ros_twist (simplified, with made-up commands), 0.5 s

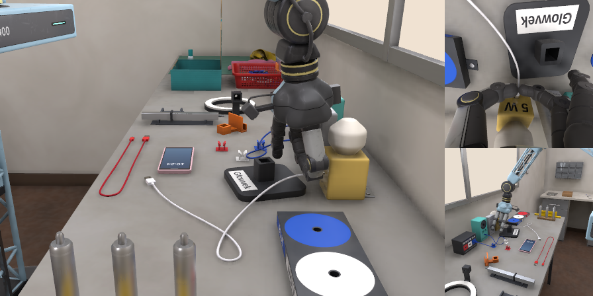R 756 -90 42, 14 11 -98, -29 95 6, 0, tips 0 -13 158, 30 103 172, 0 9 160, -30 102 172. Camera 722 -829 351, -15 93 -34, 99 16 1

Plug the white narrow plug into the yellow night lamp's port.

twist: {linear: {x: 0.002, y: 0.005, z: 0.001}, angular: {x: 0.01, y: 0.01, z: 0.00}}
gripper: {position: 0.000}
thumb: {thumb_x: 0.000, thumb_y: 0.000, thumb_z: 0.000}
index: {index_x: 0.000, index_y: -0.002, index_z: 0.001}
middle: {middle_x: 0.000, middle_y: 0.000, middle_z: 0.000}
ring: {ring_x: 0.000, ring_y: 0.000, ring_z: 0.000}
